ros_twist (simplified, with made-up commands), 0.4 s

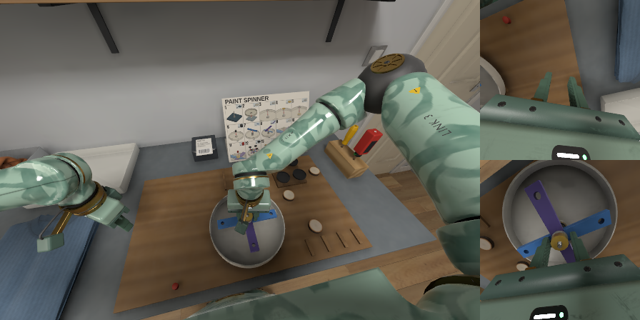R 331 -82 113, 0 0 -100, 21 98 0, 39. L 357 263 168, 0 0 -100, 51 86 0, 32. Base. Head -12 47. Camera 128 -16 601, 67 -14 -73, -20 -98 0

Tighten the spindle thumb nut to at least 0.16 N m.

right_twist: {linear: {x: 0.002, y: 0.000, z: 0.002}, angular: {x: -0.01, y: -0.01, z: 0.95}}
right_gripper: {position: 0.039}
left_twist: {linear: {x: 0.000, y: 0.000, z: 0.000}, angular: {x: 0.00, y: 0.00, z: 0.00}}
left_gripper: {position: 0.032}
cmd_vel: {linear: {x: 0.000, y: 0.000}, angular: {z: 0.000}}
head: {pan: 0.00, tilt: 0.00}
